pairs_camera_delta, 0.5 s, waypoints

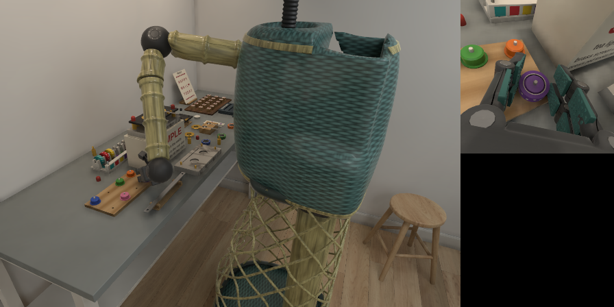R -339 80 1239, -44 10 89, 86 -23 46, 44. Base. Camera 1575, 2 -87 -49

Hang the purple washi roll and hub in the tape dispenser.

position x=-1 y=-17 z=-8 rotation rx=-0.1 ry=+0.0 rz=+0.0 grip=-13 | base forward=+0 left=+0 turn_left=+0.0
